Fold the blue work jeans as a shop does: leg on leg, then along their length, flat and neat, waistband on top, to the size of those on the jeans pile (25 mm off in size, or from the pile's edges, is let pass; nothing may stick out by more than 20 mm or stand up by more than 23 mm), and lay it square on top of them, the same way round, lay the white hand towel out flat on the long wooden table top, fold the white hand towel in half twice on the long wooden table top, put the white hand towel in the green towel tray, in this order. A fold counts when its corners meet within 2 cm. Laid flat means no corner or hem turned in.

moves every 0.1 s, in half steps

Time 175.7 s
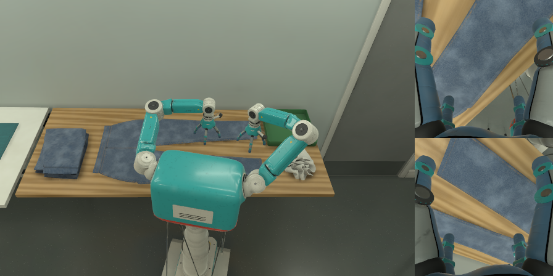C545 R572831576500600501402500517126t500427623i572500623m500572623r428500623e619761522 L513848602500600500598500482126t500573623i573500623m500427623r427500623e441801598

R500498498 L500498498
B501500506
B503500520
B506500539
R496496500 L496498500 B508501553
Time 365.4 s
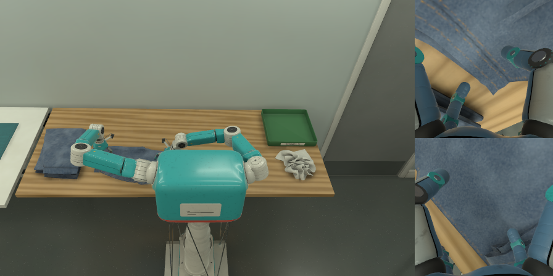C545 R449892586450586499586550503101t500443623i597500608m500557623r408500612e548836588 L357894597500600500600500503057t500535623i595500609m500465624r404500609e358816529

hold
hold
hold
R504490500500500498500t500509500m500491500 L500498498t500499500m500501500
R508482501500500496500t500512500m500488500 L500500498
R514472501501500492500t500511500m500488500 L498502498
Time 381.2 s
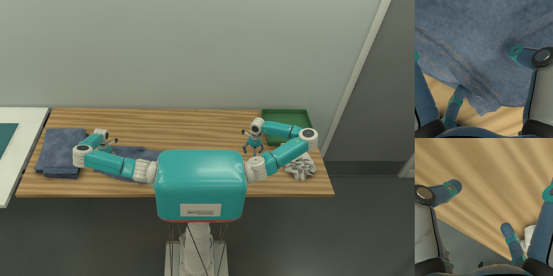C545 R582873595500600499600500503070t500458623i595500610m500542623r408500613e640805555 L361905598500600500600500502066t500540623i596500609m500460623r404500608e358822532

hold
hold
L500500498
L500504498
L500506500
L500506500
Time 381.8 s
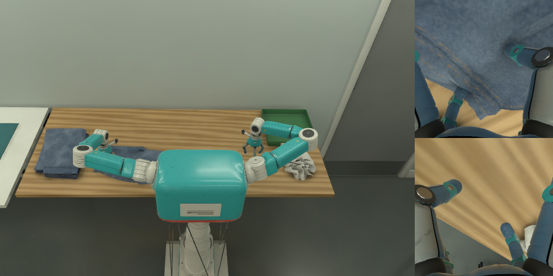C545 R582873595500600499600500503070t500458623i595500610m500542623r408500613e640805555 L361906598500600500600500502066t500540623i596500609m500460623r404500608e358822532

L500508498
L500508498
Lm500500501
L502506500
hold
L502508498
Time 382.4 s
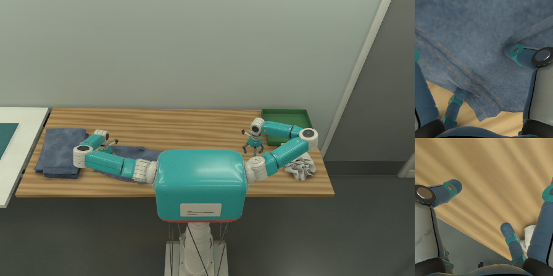C545 R582873595500600500600500503070t500458623i595500610m500542623r408500613e640805555 L361906598500600500600500502066t500540623i596500609m500460623r404500608e358823532

Lt500499500
hold
hold
Lm500500502
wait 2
Lt500495500m500505500
L500508500
Lt500495500m500505500
L502506500t500495500m500505500
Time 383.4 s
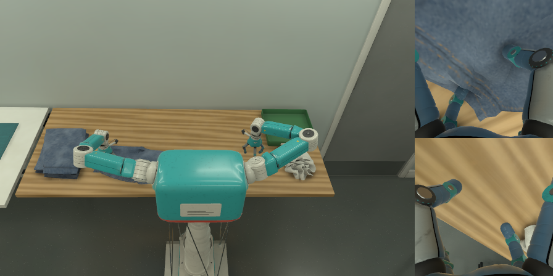C545 R582873595500600500600500503070t500458623i595500610m500542623r408500613e640805555 L361906598499600500600501503061t500537623i596500609m500462623r404500608e358823532

L502506498500500498500t500495500
L502508498t500494500m500500501
Lt500494500
Lt500494499
Lt500493499
Lt500494499
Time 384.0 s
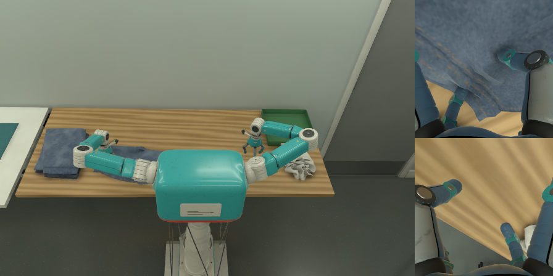C545 R582873595500600500600500503070t500458623i595500610m500542623r408500613e640805555 L361906598499600500600501503055t500530623i596500609m500461623r404500608e358823532

Lt500494500
Lt500495500
Lt500495500
Lt500494500
hold
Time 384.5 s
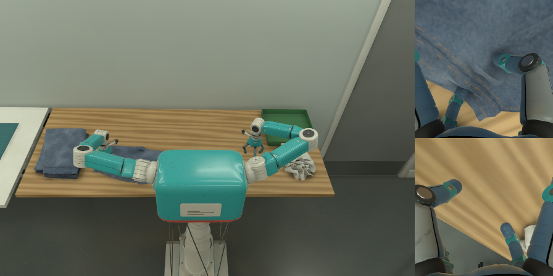C545 R582873595500600500600500503070t500458623i595500610m500542623r408500613e640805555 L361906598499600500600501503049t500524623i596500609m500461623r404500608e358823532

Lt500494499
Lt500493499
L500508498t500493499
Lt500494500
Lt500495500
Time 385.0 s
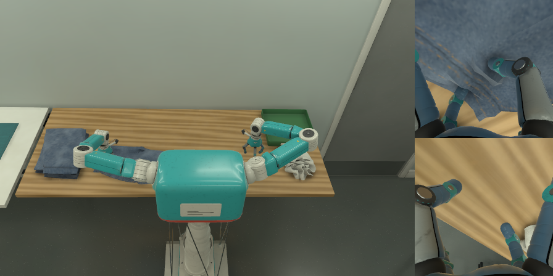C545 R582873595500600500600500503070t500458623i595500610m500542623r408500613e640805555 L361906598499600500600501503041t500516624i596500609m500461623r404500608e358823532

Lt500495500
Lt500494499
Lt500494499
Lt500494499
Lt500495500
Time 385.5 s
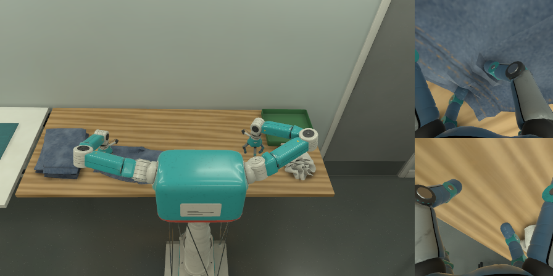C545 R582873595500600500600500503070t500458623i595500610m500542623r408500613e640805555 L361906598499600500600501503034t500509624i596500609m500461623r404500608e358823532

Lt500495499
Lt500494499
Lt500494499
Lt500495500
Lt500495500
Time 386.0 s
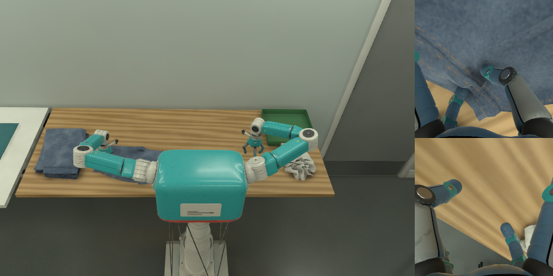C545 R582873595500600500600500503070t500458623i595500610m500542623r408500613e640805555 L361906598499600500600501503027t500503624i596500609m500461623r404500608e358823532

Lt500494496m500510498r501500501
Lt500482486i496500503m500530490r503500503
Lt500475476i495500504m500544477r505500504
Lt500477478i495500504m500541475r505500504
L502504500i495500504m500536479r505500504
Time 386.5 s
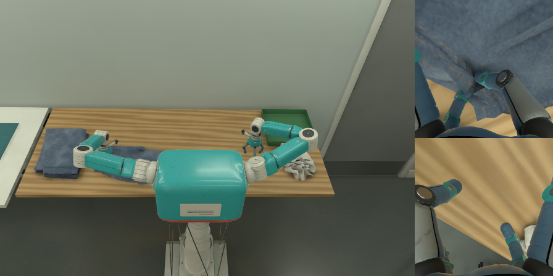C545 R582873595500600499600500503070t500458623i595500610m500542623r408500613e640805555 L361907598499600500600501503002t500494618i592500612m500478617r408500612e358823532

L502504500t500477479i495500504m500531483r505500504
L502506498t500476478i494500504r506500504
Li494500504m500532481r506500504
Lt500476476i494500504m500533480r506500504
L500508498i494500503r506500503
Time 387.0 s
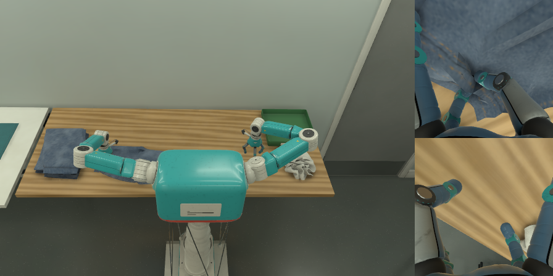C545 R582873595500600500600500503070t500458623i595500610m500542623r408500613e640805555 L361907598500600500600500503002t500493619i584500618m500477618r416500618e358823532

Lt500476476i494500503r506500503
Li494500503r505500503
Li495500503r505500503
Li495500503r504500502
Lr502500501
Lr501500500
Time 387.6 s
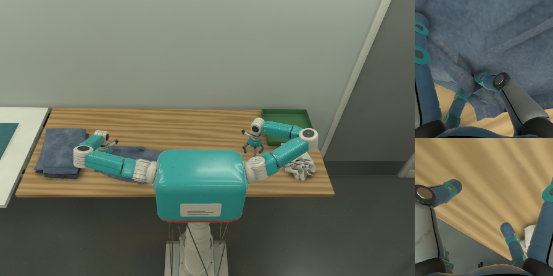C545 R582873595500600500600500503070t500458623i595500610m500542623r408500613e640805555 L361907598499600500600501503002t500493619i579500620m500477618r423500622e358823532

Li497500501r501500500
L500498500i498500501
L502494500
L506486499i497500501
L510470499500500498500
L512454501
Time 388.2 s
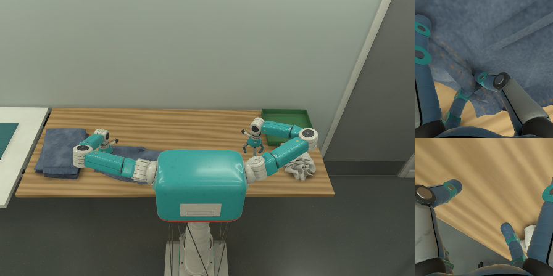C545 R582873595500600499600500503070t500458623i595500610m500542623r408500613e640805555 L362904598500600500600500503002t500494620i575500622m500478618r424500622e358822532

L516444500
L522442500m500533479
L526444499
L526450499
L524460499
